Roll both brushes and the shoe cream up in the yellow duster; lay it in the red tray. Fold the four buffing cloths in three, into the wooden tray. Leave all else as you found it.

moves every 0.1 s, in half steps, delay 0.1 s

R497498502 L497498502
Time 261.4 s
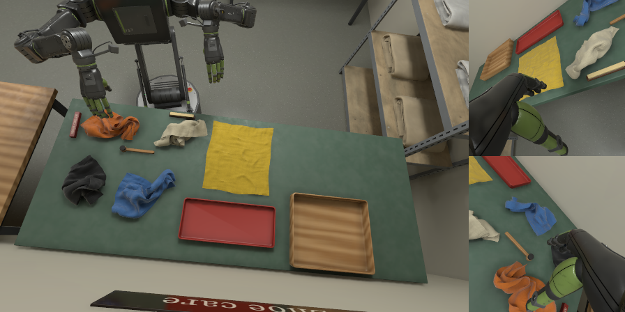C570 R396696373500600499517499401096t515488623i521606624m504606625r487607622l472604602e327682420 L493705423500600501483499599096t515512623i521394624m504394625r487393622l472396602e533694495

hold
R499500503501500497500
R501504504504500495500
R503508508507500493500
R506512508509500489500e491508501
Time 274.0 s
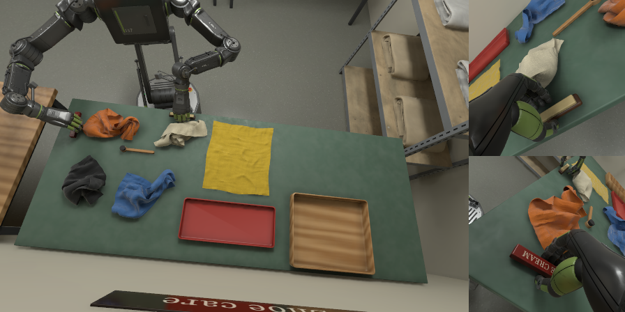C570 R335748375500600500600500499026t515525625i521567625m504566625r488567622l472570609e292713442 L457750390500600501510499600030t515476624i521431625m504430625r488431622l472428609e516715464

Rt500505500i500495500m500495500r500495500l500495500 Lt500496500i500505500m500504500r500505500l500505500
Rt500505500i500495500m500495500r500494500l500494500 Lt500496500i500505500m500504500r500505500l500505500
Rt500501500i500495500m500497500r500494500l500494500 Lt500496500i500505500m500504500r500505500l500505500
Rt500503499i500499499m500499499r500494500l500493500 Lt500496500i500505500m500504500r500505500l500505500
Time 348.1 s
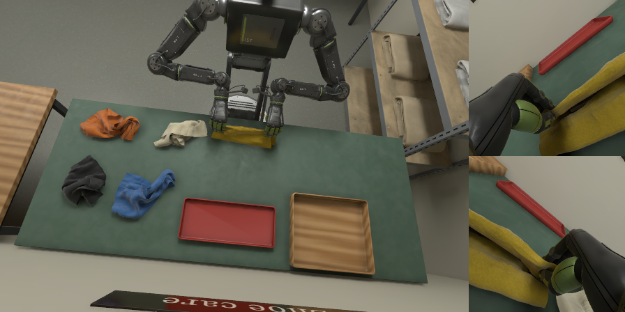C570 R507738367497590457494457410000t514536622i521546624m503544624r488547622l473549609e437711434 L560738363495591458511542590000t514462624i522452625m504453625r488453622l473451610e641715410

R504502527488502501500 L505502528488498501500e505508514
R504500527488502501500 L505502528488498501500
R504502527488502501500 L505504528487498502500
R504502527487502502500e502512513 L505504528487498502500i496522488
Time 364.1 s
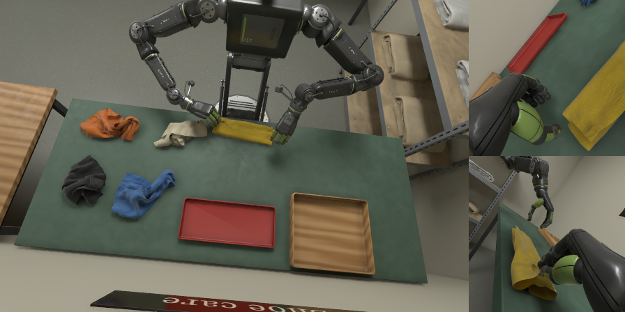C570 R502738380561574473568433470000t515543625i522550626m504547626r487547622l472549609e419695458 L570732358496600493550508586047t515484624i521422625m504422625r488422622l472420609e658683404

R502492506
R502486513m501489494
R501484519t506535479i497476488
R500484522t501500500i500497499m499503500r500504500l500504500
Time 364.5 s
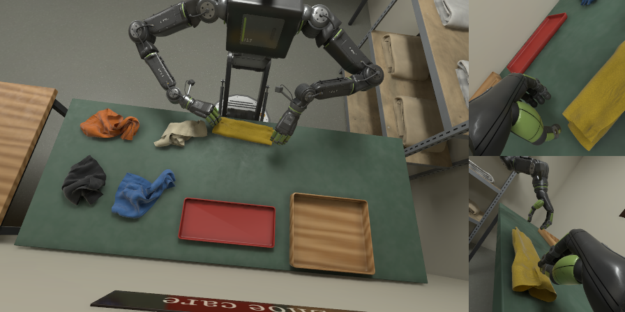C570 R502737382561574473568433470000t514547623i521551626m505547625r487547622l472549609e418693460 L570732358496600493550508586047t515484624i521422625m504422625r488422622l472420609e658683404

R502488523500502500500t500496500i500499499m499504500
R503494525500504500500t499496500i500499500m498504500
R502498528500506500500t500503498i499496499m499501500r500501500
R502500528500508500500t500503499i500497499
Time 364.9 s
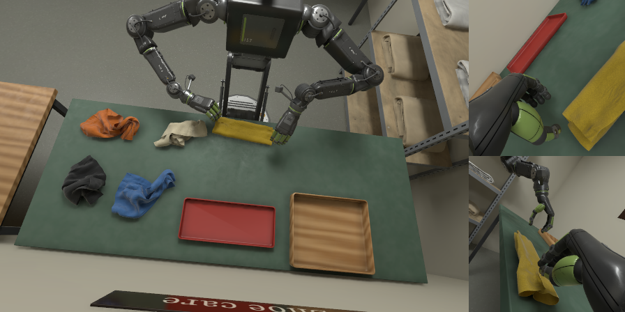C570 R502735387560574471567433469000t514543623i522552626m503551625r487551622l472553609e417690464 L570732358496600493550508586047t515484624i521422625m504422625r488422622l472420609e658683404

R503500525500506500500
R500502522500504500500i500498499
R501502516t501502499
R502500506500502500500i500501500m501499500
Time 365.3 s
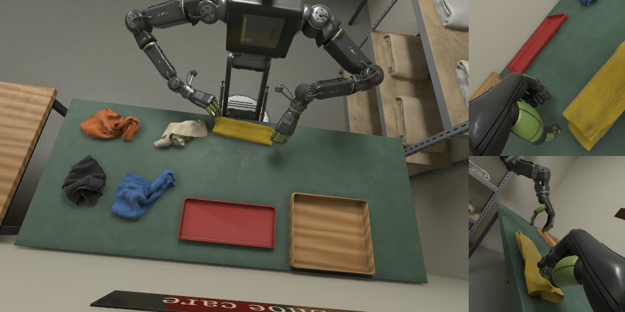C570 R502736392559574469566433466000t514542624i522550625m503550625r487551622l472553609e416688468 L570732358496600493550508586047t515484624i521422625m504422625r488422622l472420609e658683404

R501498502
Ri500501500
Rt501504499
Rm500499499
hold
Rt500503498
Rt500503499
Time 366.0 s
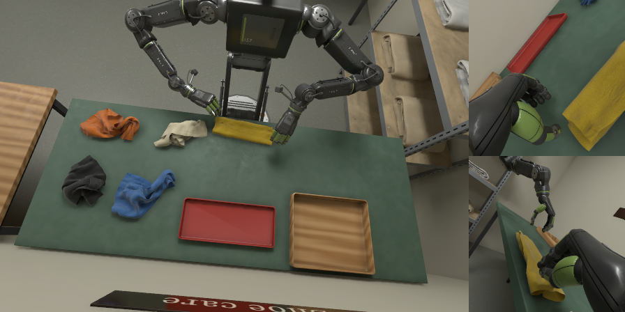C570 R502736392559574469566433465000t513541623i522549625m504550625r487551622l472553609e416688468 L570732358496600493550508586047t515484624i521422625m504422625r488422622l472420609e658683404

Ri501502501
R496498498500498500500t500501499i501507502m500502500r500502500l500502500
R487496492500494500500t500492501i501512503m500509501r500509500l498509501
R485496489500492500500t500482500i501517501m499520502r500517501l500514500
R485496486500492500500t500481501i500517500m500514500r500513500l500516500
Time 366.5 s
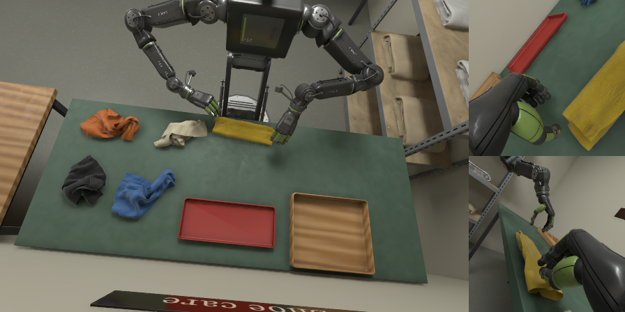C570 R500736390560574471567433467009t513535624i523560628m504558626r487559622l471561610e416688466 L570732358496600493550508586047t515484624i521422625m504422625r488422622l472420609e658683404

R487498482500494500500i499512498m500511499r500509499
R492502481500496500500r500505499l501507500
R496506483t501499500i499502499r500504500
R497510485
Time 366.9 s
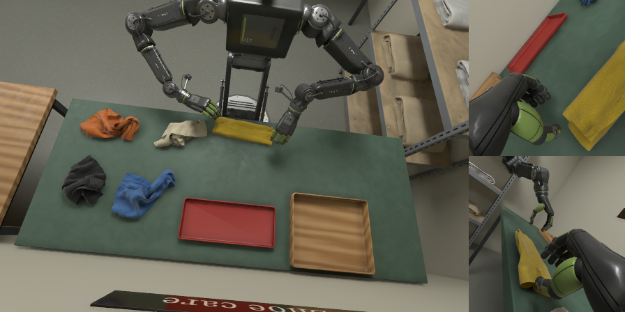C570 R498736386561574473568433470033t514523624i522571626m504569625r487569621l473572610e417690463 L570732358496600493550508586047t515484624i521422625m504422625r488422622l472420609e658683404

R498514487m500501500
R499516488i500499500
R499514491
R500510493
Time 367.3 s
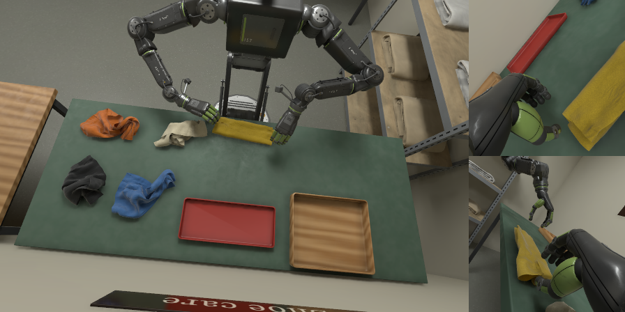C570 R497740383561574473568433469032t514523624i522570626m504570625r487570622l473573610e418693461 L570732358496600493550508586047t515484624i521422625m504422625r488422622l472420609e658683404

R499506496
hold
hold
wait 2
R503490493
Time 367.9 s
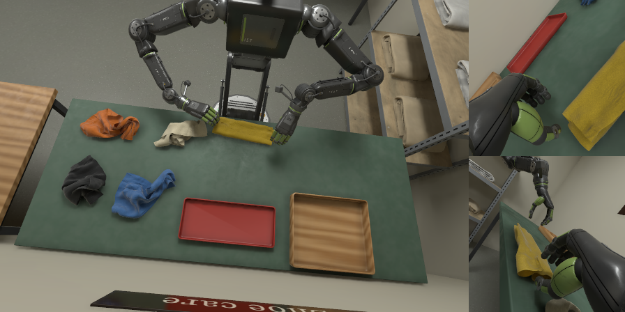C570 R497741382561574473568433470032t514523624i522570626m504570625r487570622l473573610e419694461 L570732358496600493550508586047t515484624i521422625m504422625r488422622l472420609e658683404

R501484484
R502484479
R505486479
R511490480
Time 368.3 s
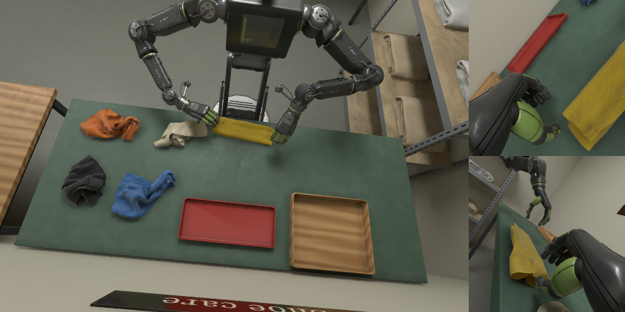C570 R498738378561574473568433469032t514523624i522570626m504570625r487570622l473573610e419695458 L570732358496600493550508586047t515484624i521422625m504422625r488422622l472420609e658683404

R515494483
R521496485
R522500490
R517508493
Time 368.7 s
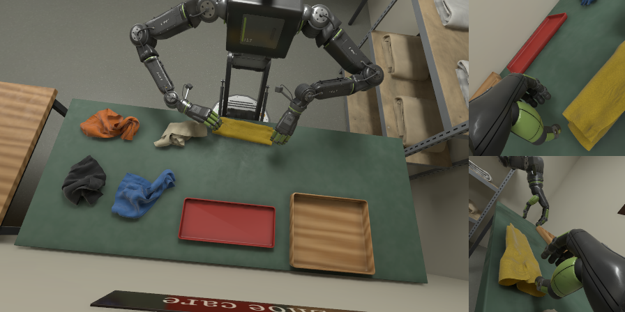C570 R501738374561574473568433469032t514523624i522570626m504570625r487570622l473573610e421697454 L570732358496600493550508586047t515484624i521422625m504422625r488422622l472420609e658683404

R509516499
R505516504
R503514505
R501508502
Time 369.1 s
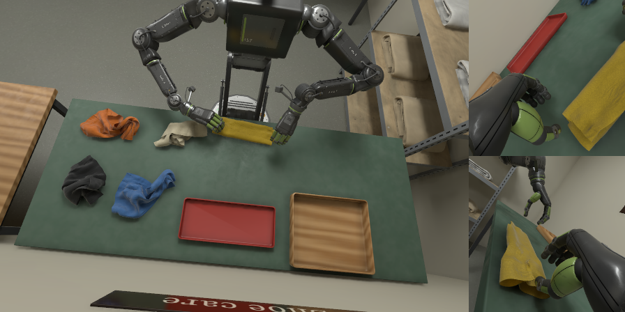C570 R503741374561574473568433469032t514523624i522570626m504570625r487570622l473573610e422699453 L570732358496600493550508586047t515484624i521422625m504422625r488422622l472420609e658683404

hold
hold
hold
R503496508
R505494514
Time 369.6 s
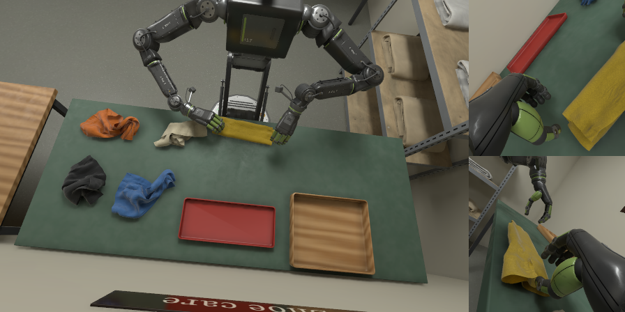C570 R503742374561574473568433469032t514523624i522570626m504570625r487570622l473573610e422700454 L570732358496600493550508586047t515484624i521422625m504422625r488422622l472420609e658683404

R507494517
R507494517
R506492515
R507492514
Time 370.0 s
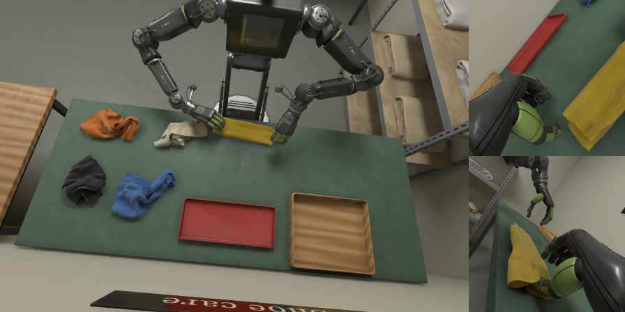C570 R504741377561574473568433469032t514523624i522570626m504570625r487570622l473573610e421698456 L570732358496600493550508586047t515484624i521422625m504422625r488422622l472420609e658683404

R509492513
R509492513
R509490513
R508488512
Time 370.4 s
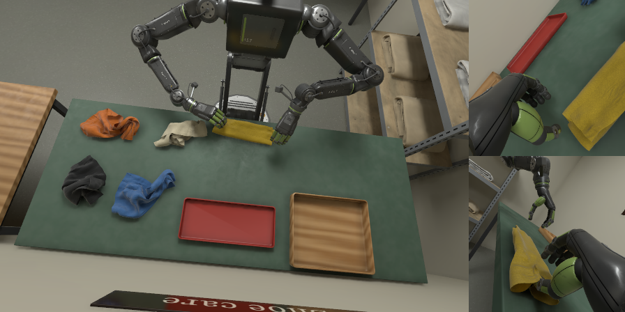C570 R506739380561574473568433469032t514523624i522570626m504570625r487570622l473573610e420697457 L570732358496600493550508586047t515484624i521422625m504422625r488422622l472420609e658683404

R508488509
R507490507
R503492505
hold
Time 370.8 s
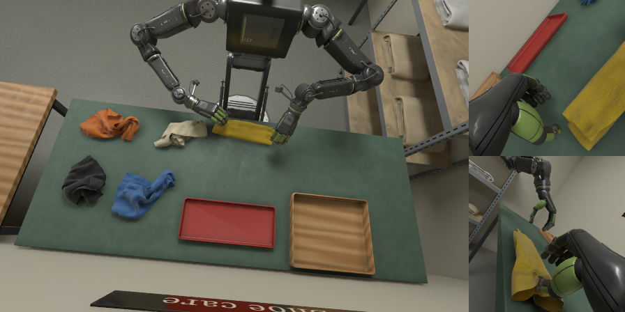C570 R507738381561574473568433469032t514523624i522570626m504570625r487570622l473573610e420696457 L570732358496600493550508586047t515484624i521422625m504422625r488422622l472420609e658683404

hold
R501498502
L499498503t500506500i500494501m500494500r500494500l500494500
R504498502 L492496506502498499500t500518500i500483501m500482500r500482500l501486498
R506498501 L481494508503496498500t500518500l501486498
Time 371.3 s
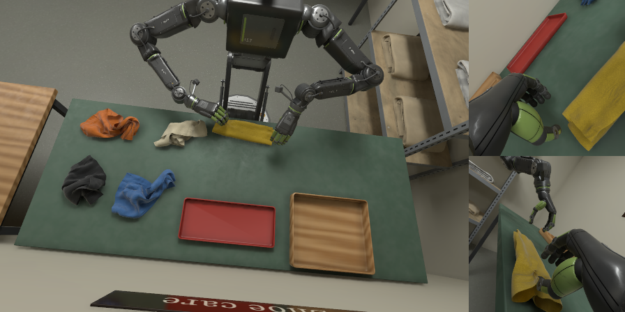C570 R508737381561574473568433469032t514523624i522570626m504570625r487570622l473573610e420696457 L569731359496600494550507586059t515490624i521415626m504416626r487415622l472413609e658683403

R506498498 L477494509503494498500
R506496498 L472496509502494499500l500496498
R509496499 L471498510502494499500l499497499
R512496499 L474498511503494498500
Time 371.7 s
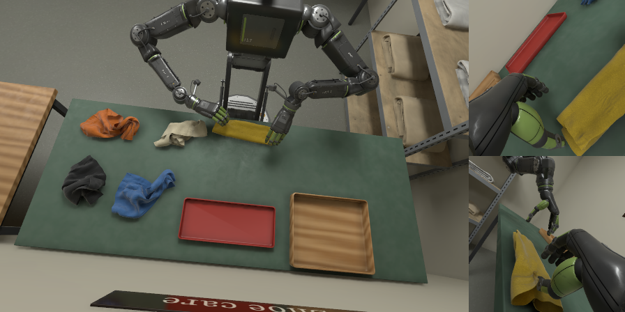C570 R509737381561574473568433469032t514523624i522570626m504570625r487570622l473573610e420697456 L563731360498600496546505589083t515503624i521405626m504404625r487404622l473406607e652685398

R512494499 L474498511503494498500
R512494499 L474498511503494498500
R512494499 L474500511504492499500
R512494499 L474502511504492499500
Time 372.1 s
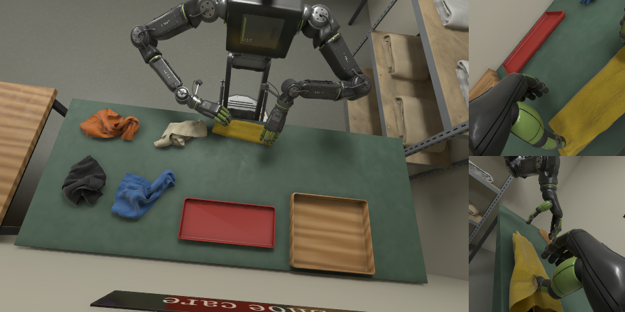C570 R511736380561574473568433469032t514523624i522570626m504570625r487570622l473573610e421697454 L557731362499600499541502591083t515503624i521405626m504404625r487404622l472403606e644687393

R512492499 L475504510502492499500e467506481
R513492498 L475506510502492499500e467504481
R510492498 L478504508502494499500
R509494499 L487504506502496499500
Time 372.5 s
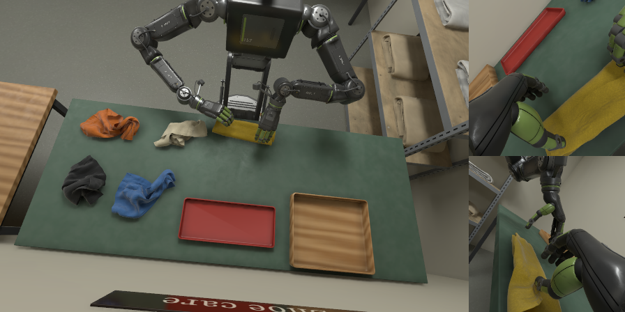C570 R514735379561574473568433469032t514523624i522570626m504570625r487570622l473573610e421697453 L551732364500600500536500593083t515503624i521405626m504404625r487404622l472403606e637689389

L493502505
hold
hold
hold
R503506498
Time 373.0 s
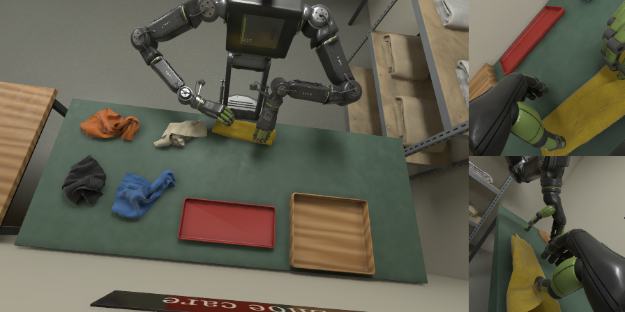C570 R514735379561574473568433469032t514523624i522570626m504570625r487570622l473573610e421697452 L550733364500600501535499594083t515503624i521405626m504404625r487404622l472403606e636689388

R505512494
R511512495
R515510497
R519506499
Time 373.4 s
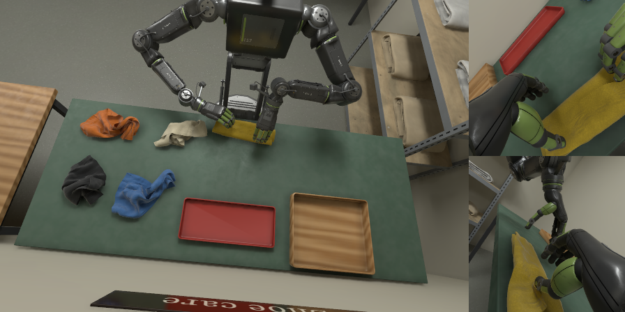C570 R516738378561574473568433469032t514523624i522570626m504570625r487570622l473573610e423700450 L550733364500600501535499594083t515503624i521405626m504404625r487404622l472403606e636689389

R521500502
R521498505498498501500
R522498507
R522498507
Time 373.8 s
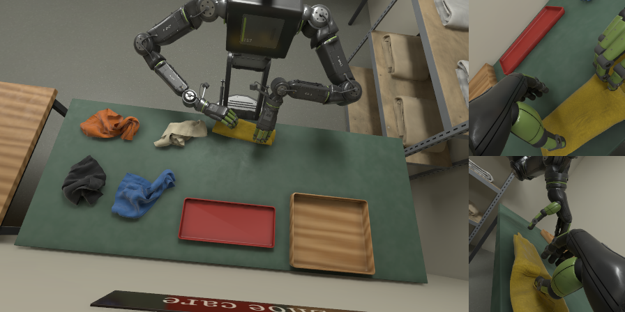C570 R520738378561574473568433470032t514523624i522570626m504570625r487570622l473573610e424701448 L550733364500600501535499594083t515503624i521405626m504404625r487404622l472403606e636689389

R521500512
R517498515
R517498517
R515500519
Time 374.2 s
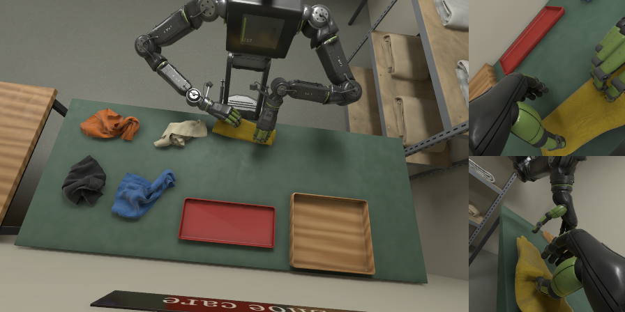C570 R524738380561574473568433470032t514523624i522570626m504570625r487570622l473573610e424701448 L550733364500600501535499594083t515503624i521405626m504404625r487404622l472403606e636689389

R514500520
R508500522
R503500522
R503500522
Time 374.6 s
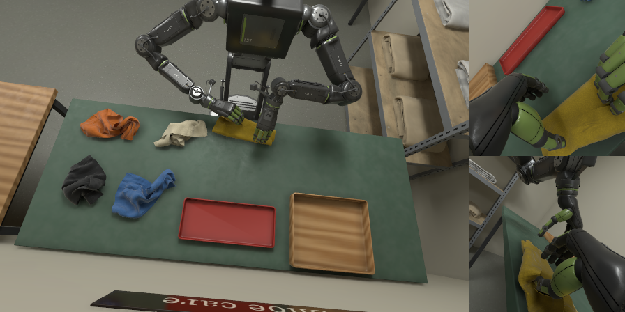C570 R526739385561574473568433470032t514523624i522570626m504570625r487570622l473573610e424702450 L550733364500600501535499594083t515503624i521405626m504404625r487404622l472403606e636689389

R504500524
R504502524
R504502519
R504502519
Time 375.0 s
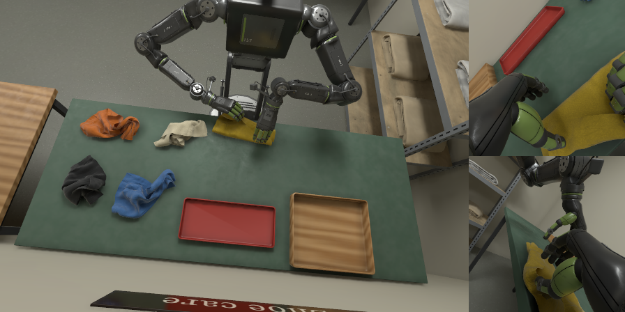C570 R527740389561574473568433470032t514523624i522570626m504570625r487570622l473573610e423702453 L550733364500600501535499594083t515503624i521405626m504404625r487404622l472403606e636689389

R503502518
hold
hold
hold
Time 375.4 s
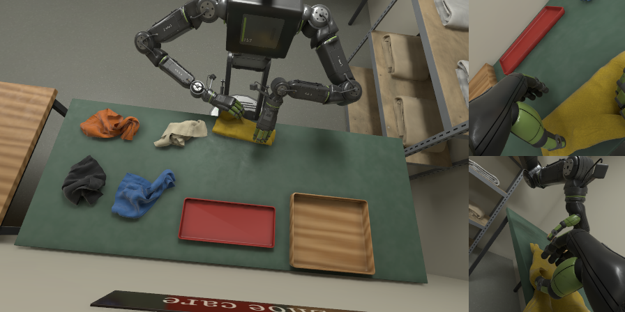C570 R527740392561574473568433470032t514523624i522570626m504570625r487570622l473573610e423702454 L550733364500600501535499594083t515503624i521405626m504404625r487404622l472403606e636689389

R502498503
hold
hold
hold
R502498499 L503496501
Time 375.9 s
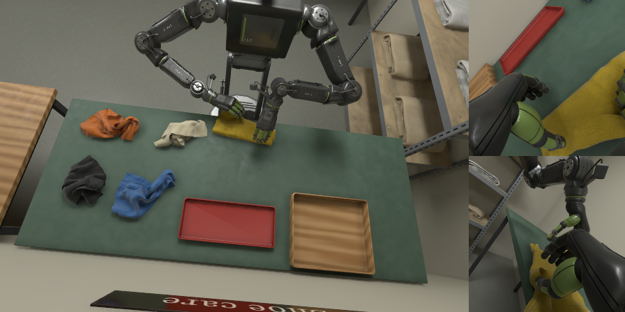C570 R527740392561574473568433470032t514523624i522570626m504570625r487570622l473573610e423702454 L550733364500600501535499594083t515503624i521405626m504404625r487404622l472403606e636689389

R506498491501498502500 L513492498500498500500
R509496482502496503500 L523488494500496500500
R512494475503496508500 L533484492500494500500
R515494475503494508500 L539482490500494500500
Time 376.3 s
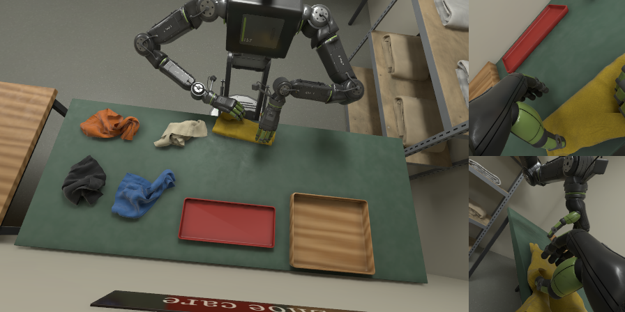C570 R528740388560577476571436471032t514523624i522570626m504570625r487570622l473573610e423699447 L555731363501600501533499594083t515503624i521405626m504404625r487404622l472403606e639688390

R519494482503494508500 L539484490500494500500
R522496490502494506500 L540486492500496500500
R524496493501494504500 L542488490500498500500
R525498495501496504500 L542488490500498500500
